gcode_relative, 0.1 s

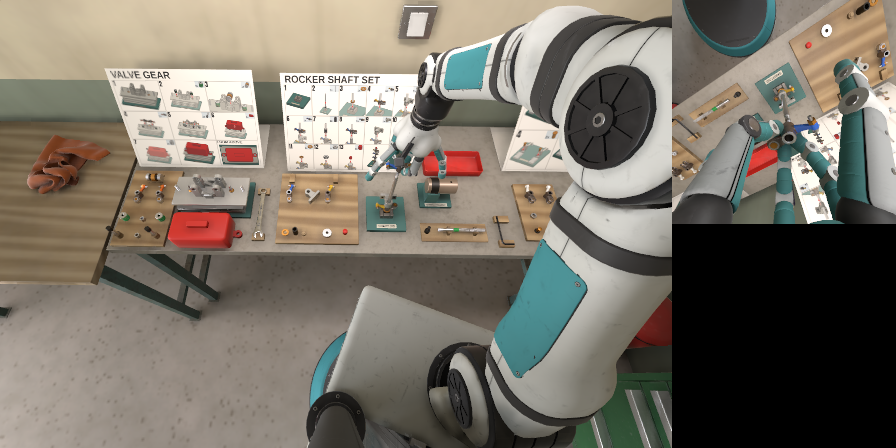R 493 225 1075, -4 7 -100, 90 44 0, 12, tips 0 -15 146, 89 -29 145, 8 11 146, -7 11 145, -89 -29 145. Base. Camera 0 210 1705, 41 16 -90, 36 -93 0

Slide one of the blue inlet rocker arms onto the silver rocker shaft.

G91 G1 X0.8 Y0.9 Z-6.3 A-0.5 B-0.2 C0.3 S0.0
M100 (thumb) 0.0 -1.6 1.0
M100 (middle) 0.0 1.5 1.0
